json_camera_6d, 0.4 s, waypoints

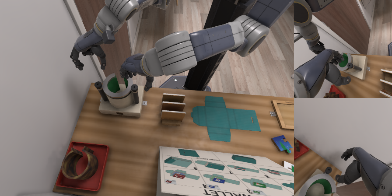R -200 -115 533, -10 60 79, -99 -3 -11, 60, tips 15 9 124, 24 84 125, 6 84 125, -10 40 63, -22 40 57. L -25 -60 504, -11 53 84, 61 70 -37, 60, tips 15 -9 124, 21 -85 125, 5 -85 125, -13 -84 122, -28 -87 109. Base. Camera 640, -2 -50 -86
{"right": {"position": [-0.200, -0.115, 0.533], "rotation": [0.042, 0.797, -0.603, -0.994, -0.030, -0.109], "gripper": 0.060, "thumb": [0.015, 0.009, 0.124], "index": [0.024, 0.084, 0.125], "middle": [0.006, 0.084, 0.125], "ring": [-0.010, 0.040, 0.063], "little": [-0.022, 0.040, 0.057]}, "left": {"position": [-0.025, -0.060, 0.504], "rotation": [0.785, -0.472, 0.401, 0.610, 0.701, -0.370], "gripper": 0.060, "thumb": [0.015, -0.009, 0.124], "index": [0.021, -0.085, 0.125], "middle": [0.005, -0.085, 0.125], "ring": [-0.013, -0.084, 0.122], "little": [-0.028, -0.087, 0.109]}, "base": [0.000, 0.000, 0.000]}

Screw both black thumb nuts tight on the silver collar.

{"right": {"position": [-0.207, -0.177, 0.517], "rotation": [0.144, 0.670, -0.728, -0.944, -0.127, -0.304], "gripper": 0.060, "thumb": [0.014, 0.009, 0.124], "index": [0.024, 0.084, 0.125], "middle": [0.006, 0.085, 0.125], "ring": [-0.010, 0.040, 0.065], "little": [-0.021, 0.040, 0.058]}, "left": {"position": [0.021, -0.048, 0.450], "rotation": [0.549, -0.509, 0.664, 0.775, 0.607, -0.175], "gripper": 0.060, "thumb": [0.016, -0.009, 0.124], "index": [0.021, -0.085, 0.125], "middle": [0.005, -0.085, 0.125], "ring": [-0.013, -0.084, 0.122], "little": [-0.028, -0.087, 0.109]}, "base": [0.000, 0.000, 0.000]}
